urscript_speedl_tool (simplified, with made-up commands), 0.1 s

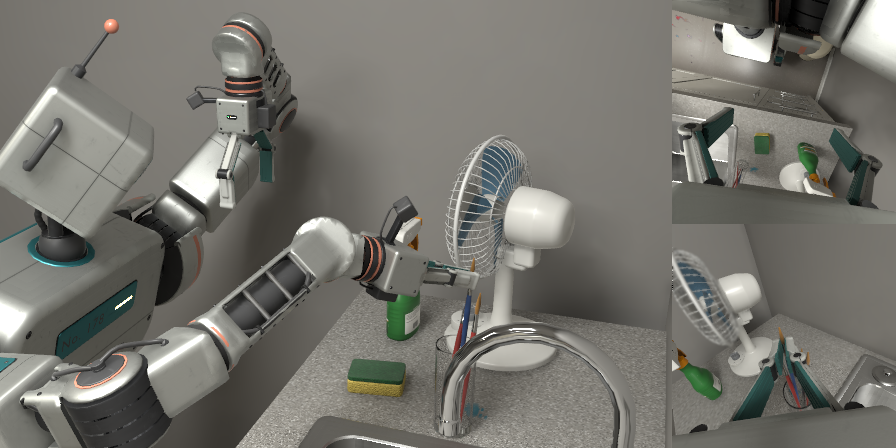R 191 525 1156, 81 37 46, 50 -1 -87, 5. L -156 472 1399, 0 100 0, 35 0 94, 144. Camera 1689, 0 35 94, 100 1 0

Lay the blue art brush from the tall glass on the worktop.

right: speedl(in_tool([0.155, 0.003, -0.070, 0.00, 0.10, 0.01]), a=5)
right: rq_move(254)
left: speedl(in_tool([0.000, 0.000, 0.000, 0.00, 0.00, 0.00]), a=5)
left: rq_move(0)
